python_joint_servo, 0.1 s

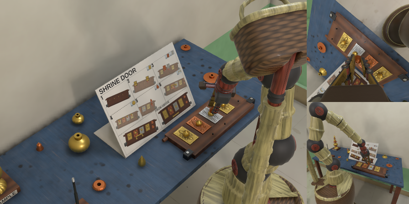R joints 48 -25 34 128 3 23 100, 295 -287 113, 25 -25 -93, -44 83 -34, 20. Torso joints 93. Base. Camera -198 1003 1422, 38 -62 -69, -85 -52 1
arm.servo_j([0.841, -0.445, 0.593, 2.229, 0.048, 0.403, 1.753])
arm.gripper.move(0.020)
torso.move(0.093)
base.move(0.000, 0.000, 0.000)

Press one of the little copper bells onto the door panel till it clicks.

arm.servo_j([0.845, -0.304, 0.557, 2.099, 0.023, 0.588, 1.772])
arm.gripper.move(0.009)
